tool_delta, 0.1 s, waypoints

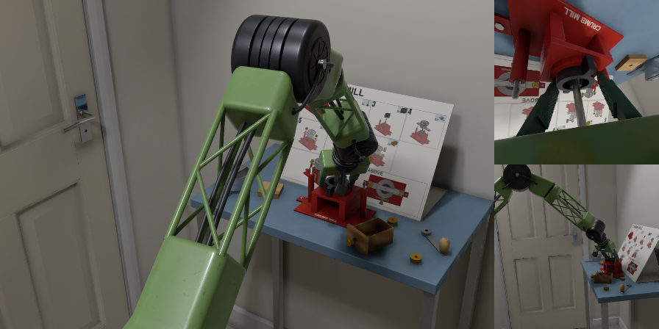R 204 748 1369, -5 79 61, -100 0 -8, 69. Base. Camera 832, -1 45 89, 100 3 0

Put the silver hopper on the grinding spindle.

R464504458500500500500 B500500500
